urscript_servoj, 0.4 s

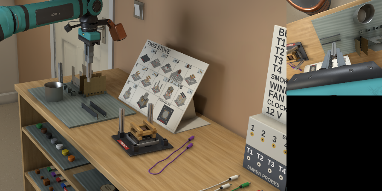R joints 2 -2 90 1 92 19, 637 -22 235, 0 1 -100, 36 93 1, 16. Base. Camera -669 -1296 795, 74 56 -36, 62 -79 4
servoj([0.0412, -0.0313, 1.5652, 0.0092, 1.6014, 0.3298])
rq_move(219)
set_base([0.000, 0.000, 0.0000])

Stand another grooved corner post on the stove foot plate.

servoj([0.2351, -0.0742, 1.5837, -0.0024, 1.6302, 0.1551])
rq_move(240)
set_base([0.000, 0.000, -0.0001])
